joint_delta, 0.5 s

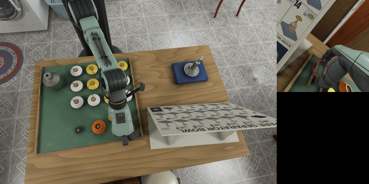R joints -16 25 74 -11 -62 18, 738 172 28, 3 0 -100, 100 0 3, 68, tips 19 12 149, 31 100 150, 8 99 150, -13 50 69. Torso joints 737. Base. Camera 821 173 707, -34 11 -94, 15 99 6

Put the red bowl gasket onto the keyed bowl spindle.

R491494572500434495485t501510500i500495500m500495499r500501498
